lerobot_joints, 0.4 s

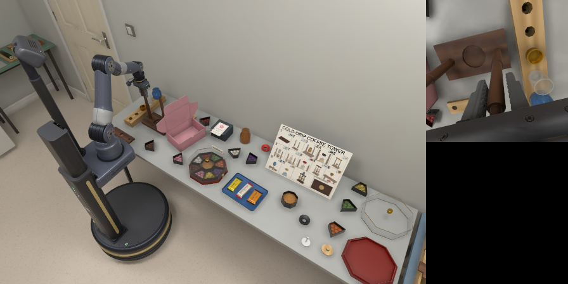R joints -18 37 81 -1 61 -164, 515 147 244, 0 -1 -100, -4 100 -1, 29. Torso joints 513. Base. Camera -489 -1210 1476, 54 42 -73, 58 -81 -4
{"j1.pos": -18.1, "j2.pos": 37.3, "j3.pos": 81.4, "j4.pos": -0.5, "j5.pos": 61.2, "j6.pos": -163.9, "grip.pos": 26, "t1.pos": 512.9, "forward.pos": 0.0, "left.pos": 0.0, "turn_left.pos": 0.0}

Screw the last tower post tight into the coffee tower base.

{"j1.pos": -18.0, "j2.pos": 37.3, "j3.pos": 81.4, "j4.pos": -0.5, "j5.pos": 61.2, "j6.pos": -164.0, "grip.pos": 0, "t1.pos": 512.9, "forward.pos": 0.0, "left.pos": 0.0, "turn_left.pos": 0.0}
